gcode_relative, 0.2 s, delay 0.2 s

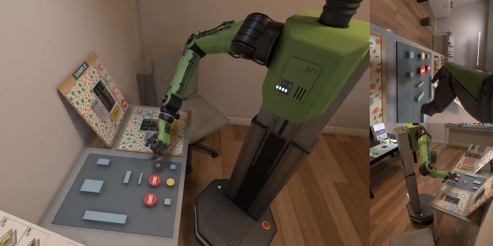R 353 -352 91, 70 -29 -65, 38 93 0, 42, tips 15 8 124, 15 85 126, 6 44 74, -10 40 66. Base. Camera 645 93 761, -54 -48 -69, -69 72 4

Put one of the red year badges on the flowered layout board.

G91 G1 X8.7 Y8.6 Z-8.7 A-1.6 B-3.0 C-5.9 S41.7
